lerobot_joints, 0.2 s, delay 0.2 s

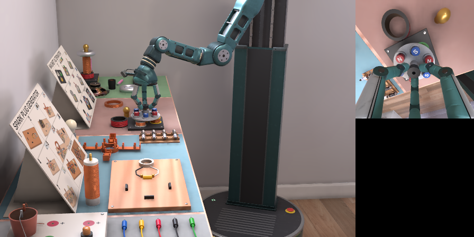R joints 51 25 84 12 -71 163, 410 -379 882, 0 0 -100, -83 56 0, 25, tips 0 -23 152, 16 9 151, -18 10 152. Torso joints 720. Base. Camera 2237 277 1470, -91 -26 -31, -28 96 1
{"j1.pos": 51.4, "j2.pos": 25.0, "j3.pos": 83.9, "j4.pos": 11.8, "j5.pos": -70.6, "j6.pos": 162.6, "grip.pos": 17, "thumb_x.pos": 0.0, "thumb_y.pos": -22.7, "thumb_z.pos": 151.9, "index_x.pos": 16.4, "index_y.pos": 9.5, "index_z.pos": 151.3, "middle_x.pos": -17.5, "middle_y.pos": 10.1, "middle_z.pos": 151.6, "t1.pos": 720.3, "forward.pos": 0.0, "left.pos": 0.0, "turn_left.pos": 0.0}

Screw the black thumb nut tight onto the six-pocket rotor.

{"j1.pos": 55.7, "j2.pos": 30.0, "j3.pos": 75.5, "j4.pos": 33.4, "j5.pos": -82.9, "j6.pos": 124.2, "grip.pos": 20, "thumb_x.pos": 0.0, "thumb_y.pos": -25.7, "thumb_z.pos": 152.2, "index_x.pos": 18.3, "index_y.pos": 11.0, "index_z.pos": 150.7, "middle_x.pos": -18.5, "middle_y.pos": 11.1, "middle_z.pos": 151.6, "t1.pos": 720.3, "forward.pos": 0.0, "left.pos": 0.0, "turn_left.pos": 0.0}
